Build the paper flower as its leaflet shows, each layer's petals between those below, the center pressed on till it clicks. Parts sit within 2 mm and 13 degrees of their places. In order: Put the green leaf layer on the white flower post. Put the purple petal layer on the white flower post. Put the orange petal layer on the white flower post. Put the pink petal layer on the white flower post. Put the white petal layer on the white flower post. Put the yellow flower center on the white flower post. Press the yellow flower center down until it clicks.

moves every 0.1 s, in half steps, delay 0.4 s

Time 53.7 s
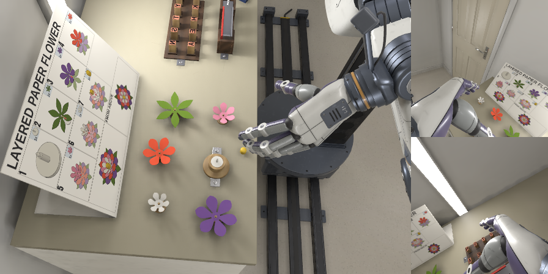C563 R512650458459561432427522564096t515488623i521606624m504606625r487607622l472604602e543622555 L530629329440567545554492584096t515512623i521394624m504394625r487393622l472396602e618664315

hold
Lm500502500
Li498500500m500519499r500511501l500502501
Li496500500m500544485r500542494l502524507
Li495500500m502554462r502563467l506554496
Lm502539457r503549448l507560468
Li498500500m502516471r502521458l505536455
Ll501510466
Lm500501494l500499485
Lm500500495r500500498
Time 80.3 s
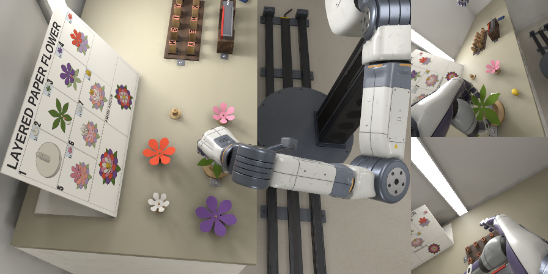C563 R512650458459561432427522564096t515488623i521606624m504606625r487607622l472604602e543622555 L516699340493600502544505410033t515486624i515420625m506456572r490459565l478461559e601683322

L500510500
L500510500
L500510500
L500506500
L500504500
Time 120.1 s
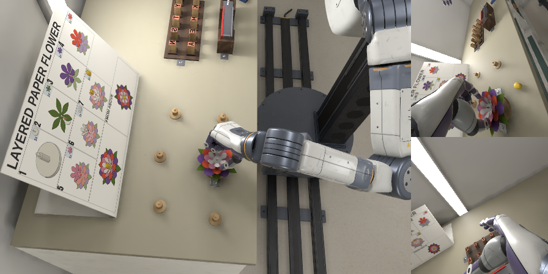C563 R512650458459561432427522564096t515488623i521606624m504606625r487607622l472604602e543622555 L516697341464592486544503410030t515485625i515422626m506457573r490460565l479461558e614688326

L517480510
L531482520502500499500
L547486528503498493500
L556492534503500490500
L556498534502500489500
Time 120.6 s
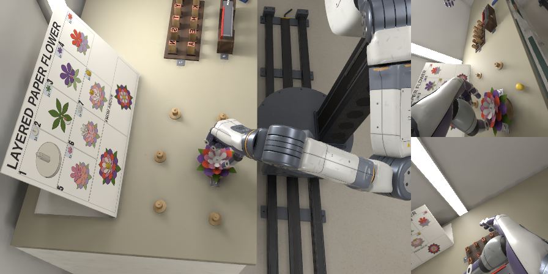C563 R512650458459561432427522564096t515488623i521606624m504606625r487607622l472604602e543622555 L517694341464592486544503410031t515485625i515422626m506457574r490460566l478461559e613687325

L548504529503500490500
L539512524503500490500
L530516518503500493500
L517516510
L505514504
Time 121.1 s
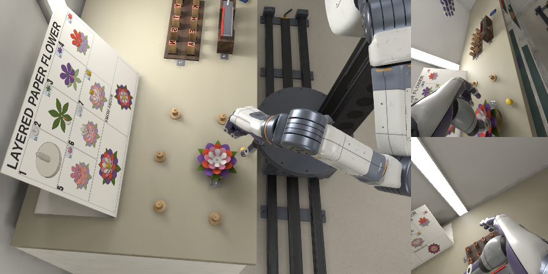C563 R512650458459561432427522564096t515488623i521606624m504606625r487607622l472604602e543622555 L529692348469594487544502410031t515485625i515422626m506457574r490460566l478461559e618689327

L500510500
hold
hold
hold
L500508500t500494500i500505500
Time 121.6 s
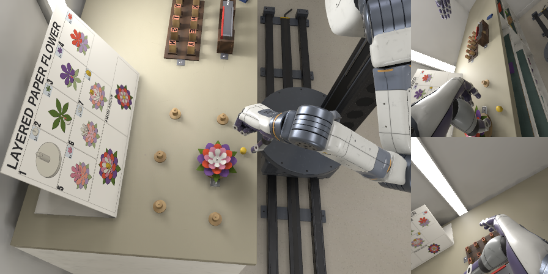C563 R512650458459561432427522564096t515488623i521606624m504606625r487607622l472604602e543622555 L534695351473595488545502411031t515485625i515422626m506457574r490460566l478461559e623692330

L498520501
L498534501t500495500i500506500
L500542500499500498500t500496499i500505499
L500544500t501488497i501512497m500500498r500499498l501499498
L500544500t500496499i500504499m500499500r499500500l501500500
L500540500t500502501i499497501m500500501r500500501
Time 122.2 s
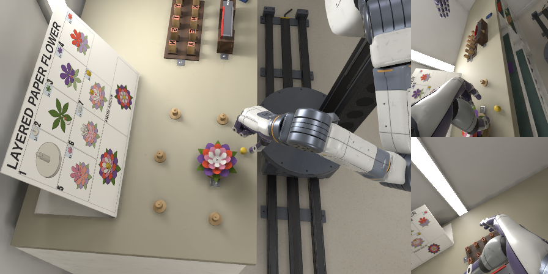C563 R512650458459561432427522564096t515488623i521606624m504606625r487607622l472604602e543622555 L534698351473596488545502411024t515480625i515426626m506457574r490460566l478461559e624693331

L500530500
L501522502
L500514500i500499500
L500508500t500501500
hold
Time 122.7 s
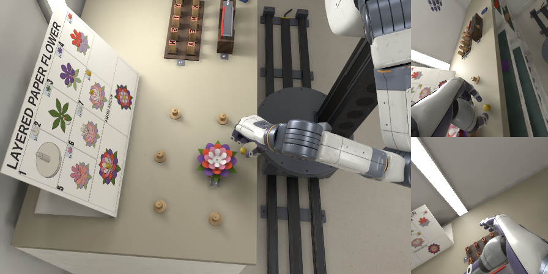C563 R512650458459561432427522564096t515488623i521606624m504606625r487607622l472604602e543622555 L534708351474596488545501411016t515475624i515431625m506457574r490460566l479461559e627696335

hold
hold
Lt500487500i500511500
hold
Lt501491500i501509500
Lt501495499i501505499m500500498r500500499l500500499
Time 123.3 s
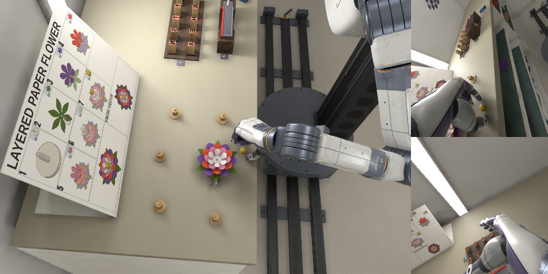C563 R512650458459561432427522564096t515488623i521606624m504606625r487607622l472604602e543622555 L534711351474596488545501411019t515478625i515429625m506457575r490460566l479461559e628696336

Lt501496498i501505498m500500497r500500497l500500498
Lt500495498m500500497
Li500504499m500500497r500500497l500499498
Lt500495499m500500497l500499498
Lr500499498
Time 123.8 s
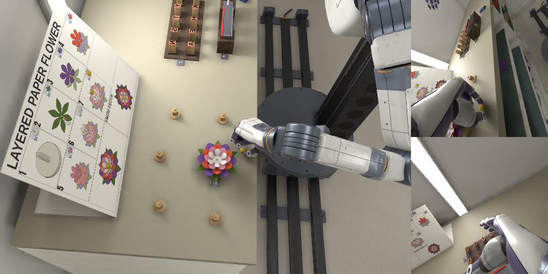C563 R512650458459561432427522564096t515488623i521606624m504606625r487607622l472604602e543622555 L534711351474596488545501411004t515467625i516439625m506457573r490460565l479461559e628696336

hold
hold
hold
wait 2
L500498500
L500496500
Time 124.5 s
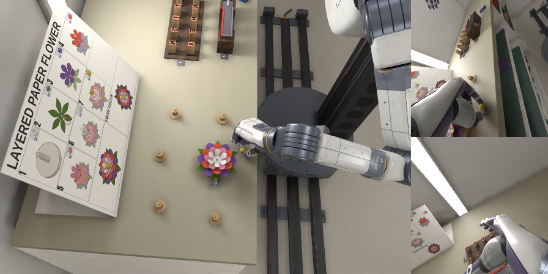C563 R512650458459561432427522564096t515488623i521606624m504606625r487607622l472604602e543622555 L534711351474596488545501411003t515466624i515439625m507456569r490459561l479460556e628697336

L500494500
L500490500
L500484500
L500476500
L500464500
L497450500
L491438494
L477430485
